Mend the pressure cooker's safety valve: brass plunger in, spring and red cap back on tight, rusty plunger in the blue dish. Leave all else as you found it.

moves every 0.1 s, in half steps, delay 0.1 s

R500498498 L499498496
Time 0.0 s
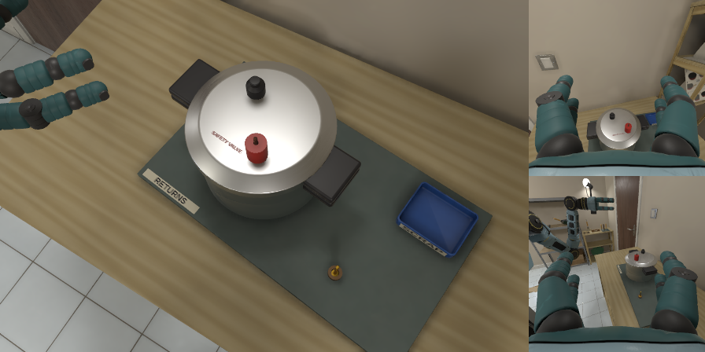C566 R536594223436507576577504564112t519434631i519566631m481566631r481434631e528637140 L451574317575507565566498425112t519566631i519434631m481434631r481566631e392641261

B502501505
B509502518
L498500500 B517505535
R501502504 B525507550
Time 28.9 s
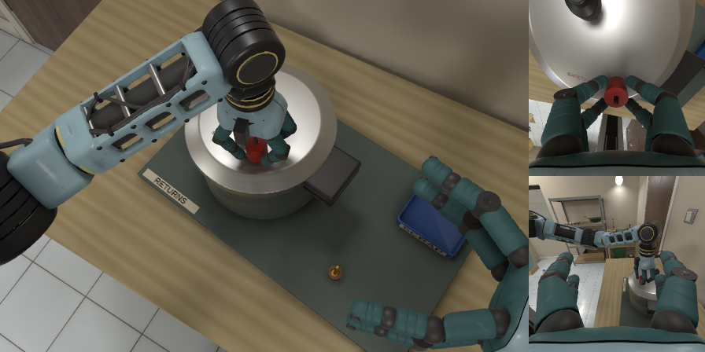C566 R522593277414507551551504586112t519434631i519566631m481566631r481434631e542637195 L489650329500600500589500454021t519519631i519481632m481481631r481519632e424611292

L496498498500646500500e493482509
L496498498500646500500
L498498498500646500500
L498498500498646500500
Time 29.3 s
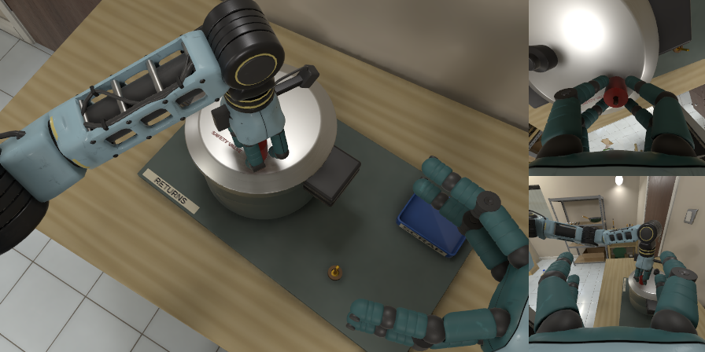C566 R522593277414507551551504586112t519434631i519566631m481566631r481434631e542637196 L489650329500600500526501404020t518518631i519482631m481482631r481518631e422608293

L498498500498646500500
L498500498500646500500e497480508
L498498498500646500500
L496498498500646500500
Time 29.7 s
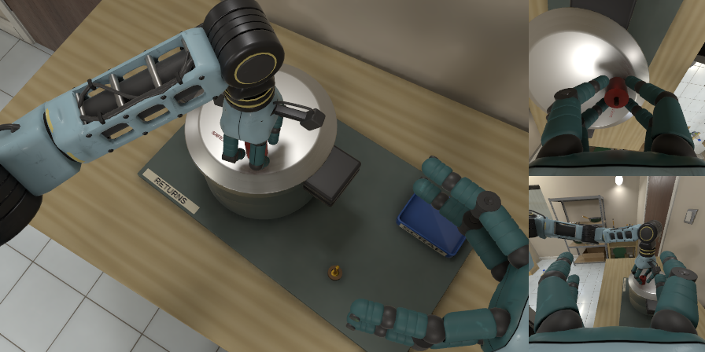C566 R522593277414507551551504586112t519434631i519566631m481566631r481434631e542637195 L489650329500600500447500415020t518518631i519482631m481482631r481518631e421605295

L496498498500646500500
L498498498500646500500
L498498498500646500500
L498500498500646500500
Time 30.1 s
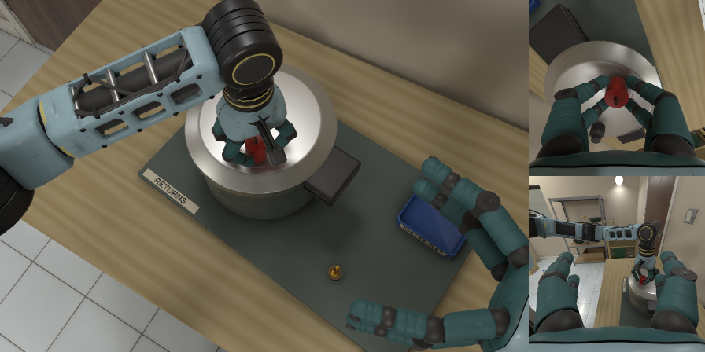C566 R522593277414507551551504586112t519434631i519566631m481566631r481434631e542637195 L489650329500600500402500481020t518518631i519482631m481482631r481518631e420604295

L498498498500646500500
L498498498500646500500
L498498498500646502500e504482502
L498498498500646502500
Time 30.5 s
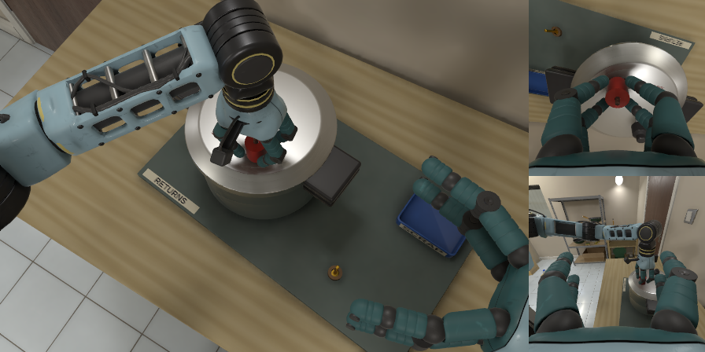C566 R522593277414507551551504586112t519434631i519566631m481566631r481434631e542637195 L489650329500600500420500559020t518518631i519482631m481482631r481518631e420602296

L498500498500646500500
L498498498500646500500
L496498498500646500500
L496498498500646500500
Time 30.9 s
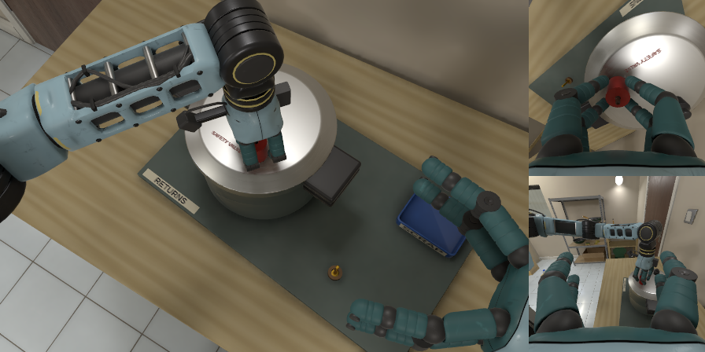C566 R522593277414507551551504586112t519434631i519566631m481566631r481434631e542637195 L489650329500600500489500599020t518518631i519482631m481482631r481518631e420600296

L498498498500646500500
L498498498500646500500
L498498498500622500500e502490500
L498500498500578500500
